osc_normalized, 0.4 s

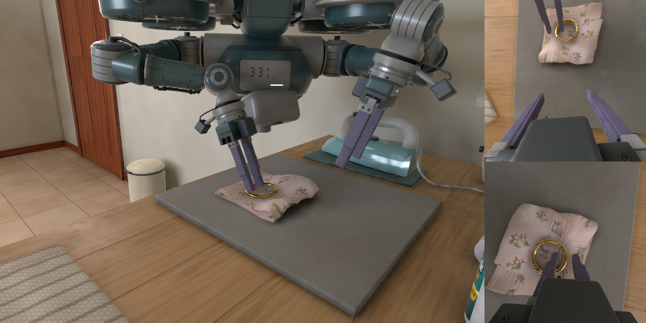R 302 -31 50, 25 34 -91, 81 -59 1, 26. L 394 132 144, -10 -27 -96, -80 59 -8, 80. Camera 922 -82 318, -94 4 -33, 3 100 2

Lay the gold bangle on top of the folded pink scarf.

[0.063, -0.196, 0.313, 0.002, -0.003, 0.000, -0.65, 0.000, 0.000, 0.000, 0.000, 0.000, 0.000, -0.99]
